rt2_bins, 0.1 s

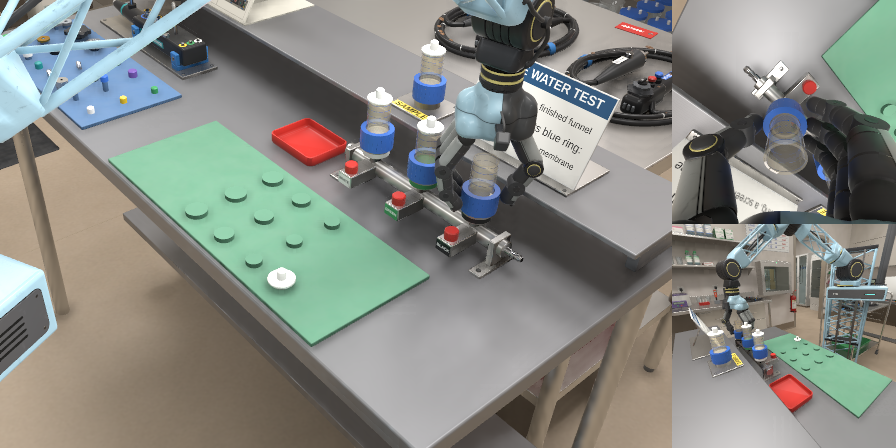R 753 -406 962, 0 -1 -100, -30 95 -1, 56, tips 0 -41 176, 30 38 178, 0 39 178, -30 38 178. Camera -231 -595 1626, 73 32 -60, 42 -91 4

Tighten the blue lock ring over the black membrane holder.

0 128 128 128 128 128 128 192 128 126 128 128 131 128 128 130 128 128 130 128
